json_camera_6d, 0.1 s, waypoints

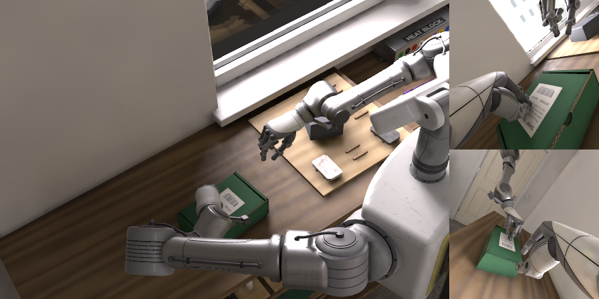R 131 20 1890, -32 76 57, -85 3 -52, 9, tips 16 33 135, 17 69 135, 7 47 80, -11 44 71. L -34 169 1875, 1 39 92, 22 90 -38, 0, tips 19 -52 131, 27 -59 136, 6 -51 133, -11 -47 60. Base. Camera 2383, -8 -65 -75
{"right": {"position": [0.131, 0.020, 1.890], "rotation": [0.410, 0.652, -0.638, -0.854, 0.028, -0.520], "gripper": 0.009, "thumb": [0.016, 0.033, 0.135], "index": [0.017, 0.069, 0.135], "middle": [0.007, 0.047, 0.080], "ring": [-0.011, 0.044, 0.071]}, "left": {"position": [-0.034, 0.169, 1.875], "rotation": [0.976, -0.205, 0.079, 0.219, 0.897, -0.385], "gripper": 0.000, "thumb": [0.019, -0.052, 0.131], "index": [0.027, -0.059, 0.136], "middle": [0.006, -0.051, 0.133], "ring": [-0.011, -0.047, 0.060]}, "base": [0.000, 0.000, 0.000]}

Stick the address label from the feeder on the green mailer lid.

{"right": {"position": [0.146, 0.005, 1.894], "rotation": [0.341, 0.691, -0.637, -0.908, 0.067, -0.414], "gripper": 0.009, "thumb": [0.016, 0.033, 0.135], "index": [0.017, 0.069, 0.135], "middle": [0.007, 0.047, 0.078], "ring": [-0.011, 0.043, 0.070]}, "left": {"position": [-0.034, 0.175, 1.878], "rotation": [0.973, -0.217, 0.080, 0.231, 0.893, -0.386], "gripper": 0.000, "thumb": [0.018, -0.057, 0.129], "index": [0.024, -0.048, 0.133], "middle": [0.006, -0.048, 0.132], "ring": [-0.011, -0.046, 0.061]}, "base": [0.000, 0.000, 0.000]}
